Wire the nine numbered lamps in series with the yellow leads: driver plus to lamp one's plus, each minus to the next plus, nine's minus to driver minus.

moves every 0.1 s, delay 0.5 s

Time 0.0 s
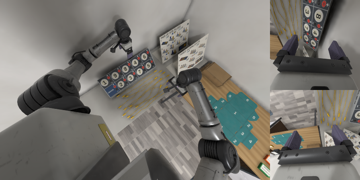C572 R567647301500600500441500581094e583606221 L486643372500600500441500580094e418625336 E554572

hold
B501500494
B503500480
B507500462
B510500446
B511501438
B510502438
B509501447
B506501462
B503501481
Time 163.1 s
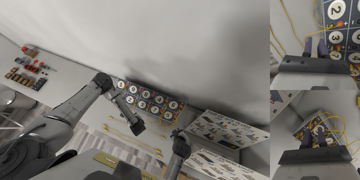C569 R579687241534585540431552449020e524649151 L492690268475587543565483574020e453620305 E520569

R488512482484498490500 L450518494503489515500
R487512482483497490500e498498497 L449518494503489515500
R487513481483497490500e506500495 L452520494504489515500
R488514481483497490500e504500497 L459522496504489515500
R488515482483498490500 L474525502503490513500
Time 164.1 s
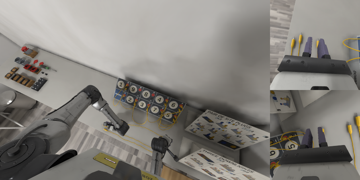C569 R565701221565576491455529416020e518645147 L443712263420551531535499594020e433635293 E520569

R497519497484498490500e511513519 L501502501
R500520504485498492500 L500501500
R505517517489499494500
R510512526493499497500
R511509528
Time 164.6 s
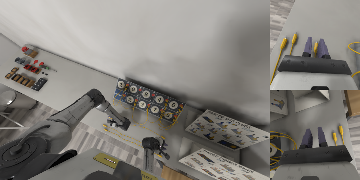C569 R560709214578557475462511408020e519647150 L444718267416547528532500595020e438638290 E520569

R510508522499500500500
R506506513
R503504505
R501503500
hold
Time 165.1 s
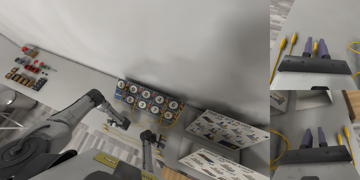C569 R563716223583547469465500406020e523654166 L444718268416547529532500595020e438638290 E520569

hold
hold
R500502501500504500500 L501503502
R500504502500508500500 L502507504500501500500
R500508504501511500500 L503511505
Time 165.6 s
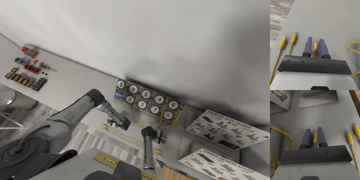C569 R565718226583547469465500406020e524655170 L444718267416547529532500595020e438638290 E520569

R499512503500511500500e504504521 L502513504
R499514502500507500500e507504517 L501512502
R500511501 L501509501
R500507499
hold
R500501500500500500480 L500501500500501500480
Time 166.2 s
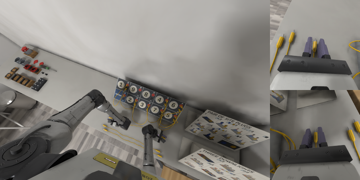C569 R565721227578547458452500412020e524656177 L445722269416547529533500594020e440640288 E520569

hold
hold
hold
L499501500
hold
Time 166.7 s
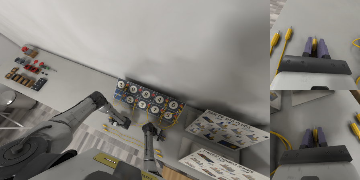C569 R565724227577547456451500413020e525657180 L445724269417547529533500594020e441641286 E520569

hold
hold
R499497499 L499497498
R497492496 L500491495500500498500
R492486489502499502500 L501482489500501496500
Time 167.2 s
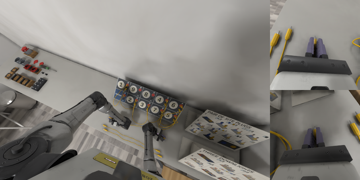C569 R564724227577546456450500413011e525657180 L445724269417546530534500594010e441641286 E520569

R488484482504498503500 L504476485500502493500
R486485476508497506500 L513473488500504488500
R486486475511496509500 L522471497500506485500
R490485485513496511500 L531470508500506483500e503478523
R494484497514496511500 L536470515500506483500
R498483510515496511500 L539469519500507482500
R501482517515496511500 L540468519500507482500
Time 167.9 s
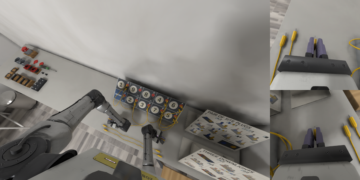C569 R560718221575553461452503412011e521654167 L448715264423555533537496593010e437637291 E520569

R502481521514495511500 L539468518500507482500
R503481523514495511500 L539470518500507482500
R503481522514495511500 L538472518500507482500
R502481521515496512500 L538474519500506482500
R502482522515495512500 L538475520500506482500e502476514
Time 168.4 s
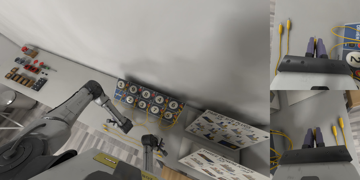C569 R557710219566573481457515411011e520648151 L464700270446574540544485589010e438625303 E520569

R503483523515495511500 L539476520500507482500e502476513
R504484523514495511500 L540475520500507482500
R504484523514495512500 L540475520500507482500
R504484523515495512500 L539475520500507481500
R503485523515496512500 L539475520501506481500
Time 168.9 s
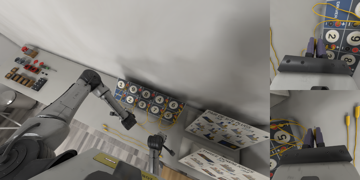C569 R558700230549587507459530414011e524647147 L484685280478587544547470583010e439612311 E520569

R503486522515496512500 L538476519500506482500
R502489522515495511500 L538479519500507482500e497486505
R501497522514495511500 L537489519500507482500
R498506522514495512500 L535502518500507481500
R496512522515495512500 L532516516500507481500
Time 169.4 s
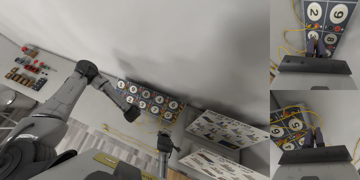C569 R560692242529590534459543420011e534649146 L505672290513589545544455577010e438602316 E520569

R495516520515495511500 L529525514500507482500
R495518520514496511500 L525528513500506484500
R495519521514496512500 L521527512500505487500
R496518520513496511500 L515523512500503491500e503518491
R499518518511496508500 L510519510
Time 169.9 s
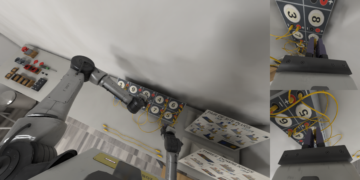C569 R560690254507581558455554429011e546650147 L524667300546579541536441572010e436602316 E520569

R501517515507497505500 L505513507
R502514512503499503500e512503513 L502508505500500500500
R502510508e503503510
R501507505
hold
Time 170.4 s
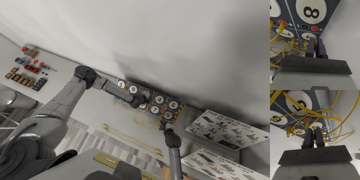C569 R558699265487564576449561440011e561651151 L536679307566566537528434570010e436612311 E520569

hold
R500500500 L500500500
hold
hold
hold
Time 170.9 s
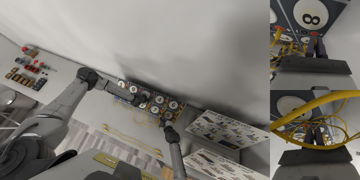C569 R559705270484560578447562442011e564653156 L537682309566566537528433569010e437613310 E520569

R500502501 L501502500
R500504502 L501503501
R501506504 L501505503
R501506505 L502506504
R501504504 L502504503
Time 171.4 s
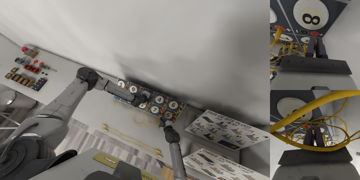C569 R559705270484560578447562442011e564653156 L537682309566566537528434569010e437613311 E520569

L501501502500500499500
hold
hold
R502505504 L501504504500500501500
R503509506499501499500 L502508507501499501500
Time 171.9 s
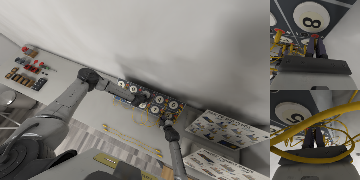C569 R559707271484560578447562442011e565653158 L537684310566566537528434570010e438614310 E520569

R505510507 L502510509501498502500
R505510506498502498500 L501509509
R505509505 L500508508
L500507507501498502500
hold
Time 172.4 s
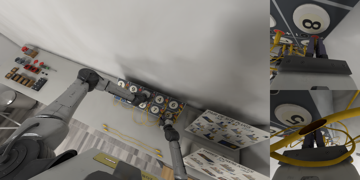C569 R560709272484560579447562442011e565654159 L538686311566566537527433569010e438615309 E520569

hold
R503506504498500499500 L500503504500500501500
R502505504499500500500 L500500501500501500500
R501504503 L500499500
R501504503499500499500
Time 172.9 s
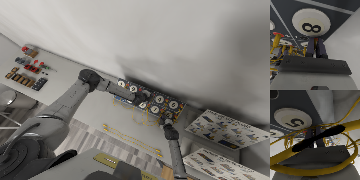C569 R560709273485560579447562443011e565654160 L538686311566565537527433570011e438615309 E520569

hold
hold
R501504503499500500510 L500499500500500500510
R501504503499500500509 L500499500500500500509
hold
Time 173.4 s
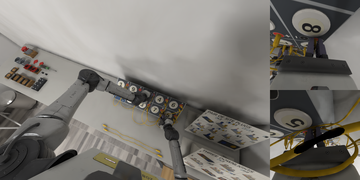C569 R560709273484560579447562442011e566654160 L538686311566566537527434570011e438615309 E520569

hold
hold
hold
hold
hold
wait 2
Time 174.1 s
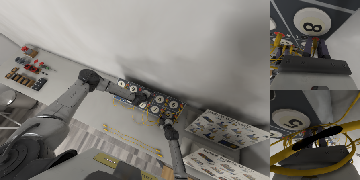C569 R559710273484560578447562442019e566654160 L538686311566566537527434570020e438615309 E520569

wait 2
L501500502
hold
L502499502
L501499502
hold
L500499501
R504498501 L497495499
R505493494500500499500 L491490497
R507485484499501498500 L482482492500499502500e485486508
R506480474497501497500 L475475485499498504500
R504479471493501494500 L469471482499496509500
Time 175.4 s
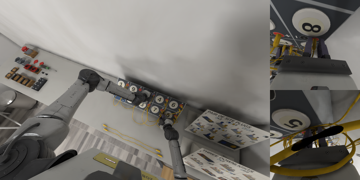C569 R559710273484560578447562442019e566654160 L538686311566566537527434570020e438615309 E520569

R505480474490502491500e471495479 L467470482499495513503
R505481476487504488500e464497484 L466474481499493516500
R504483476486504487500e466497489 L463483479498492518500
R504484476486504487500e471497491 L462497476498492519500
R503487476486504487500 L461509476499492519500
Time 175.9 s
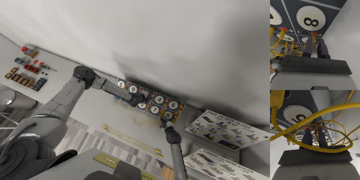C569 R562703265487563576449562440020e563650150 L529677307562568538528435571020e430608313 E520569

R499494475485504487500 L460517474499492518500e505509497
R495502473485504487500 L458520473498492518500
R492507473486504487500 L459520473498492519500
R491510473486504487500 L459519473498492519500
R492510472486504487500 L460519474499492518500
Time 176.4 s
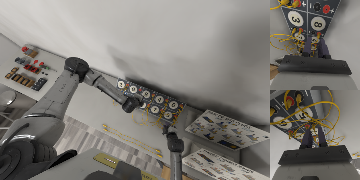C569 R564693251509581557458555428020e547649144 L509670295531585543537448577023e430601316 E520569

R491510472485504487500 L458519474499492518500
R491510472485504487500 L459518473499492518500e502521489
R491509473486504487500 L460518474499492518500e502520488
R492509474486504487500 L462519476499492518500
R491509473486504487500 L461521476498492518500
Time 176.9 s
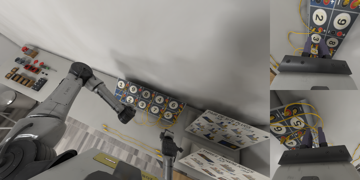C569 R561696236532588534465544418020e532646141 L487680281497591542541463583023e431610312 E520569

R490510473486504487500 L460523477498492518500
R490510473485504487500 L460524477498492518500
R490511473485504488500e490498503 L460525478499492518500
R491511474486504488500e500502502 L461524478499492518500
R492511473486504487500e500503503 L461525478499492518500
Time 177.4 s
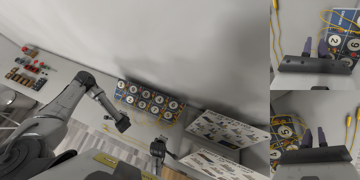C569 R556701222554584508467530410020e519642140 L466690268462585537538477590023e430621305 E520569

R491512475486504487500e502505507 L462525478498492518500
R492516480486504488500e507510512 L466526481498492517500
R497519486487503488500e507513518 L474527486499493516500
R502520493489503490500 L485527493499494513500
R502518496492503493500 L492523497499496510500
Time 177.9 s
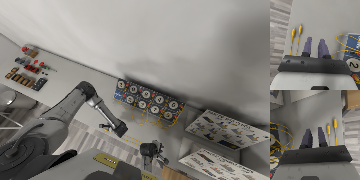C569 R551707208572568484466514407020e515641142 L446702256432568528530491595023e426633295 E520569

R502513499496502497500 L496515500
R502508499 L499508501500499501500
L500504501
hold
L500500500
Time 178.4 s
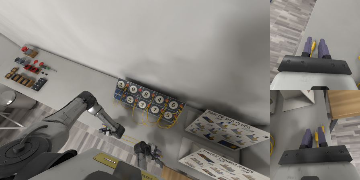C569 R550715201581549468462502407020e517646150 L434715250415549518520499598023e426642284 E520569

hold
hold
hold
L499500499
hold
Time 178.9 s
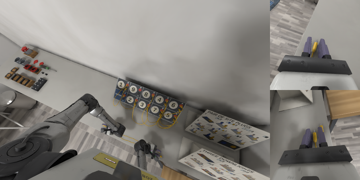C569 R550718201581547466461500408020e517647152 L433718250413547517519500598023e427642283 E520569

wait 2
R501504502 L500503502
R501507504500499500500 L500507503500501500500
R502511505 L501512504
R502513504 L501514503
R501512502 L500512502
R500509501 L500508501
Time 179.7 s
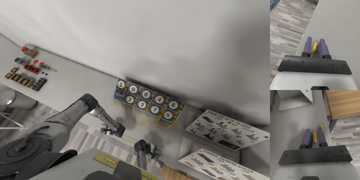C569 R550718201581547466461500408020e517647152 L433718250413547517519500598023e427642283 E520569

R500505500 L500504500
hold
R500501500500500500480 L500501499500500500477
hold
hold
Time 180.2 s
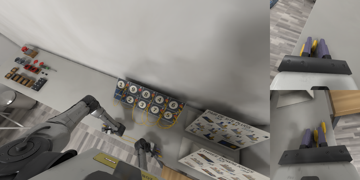C569 R551724203582547467462500407020e519650156 L433724252413547518520500598023e429644281 E520569

hold
hold
hold
hold
hold
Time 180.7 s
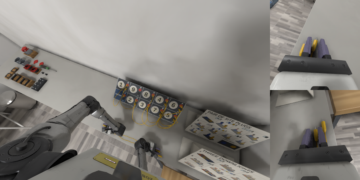C569 R551724203582547466462500408012e519650157 L433724251413547518520500598014e429644281 E520569

R500496501501499501500 L501496501500501499500
R499489502502499503500 L503490501499502497500e499494509
R497479507505497506500 L507479504498504494500e497487517
R495472514508496508500 L512470509498506492500
R495469525510495511500 L519466517498508489500
R496468535512494513500 L525465524497510488500
R496468541513494513500 L529464530497511487500
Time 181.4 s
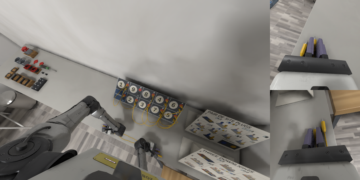C569 R551723203582548467463501407011e518649154 L433723251414548518521500598011e429643282 E520569

R496469542513494513500 L530464531497511486500
R496470542512493513500 L530465531497511486500
R496470541512493513500 L530466530497511487500e502465528
R497471541512494514500 L531466531497511487500e502464526
R497472543513494514500 L531467531497511487500e498463524
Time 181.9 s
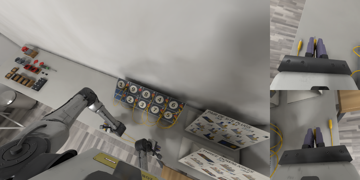C569 R548708215573567483469510405011e517645148 L442707259427563527534500594011e427632296 E520569

R496474545513494514500 L531469532497511486500e495464521
R497476545513494514500 L531472532497511486500e494464518
R498477544513494514500 L532474533496511486500
R498477543513493513500 L534474534496511486500
R497476543512493513500 L533475534497511487500
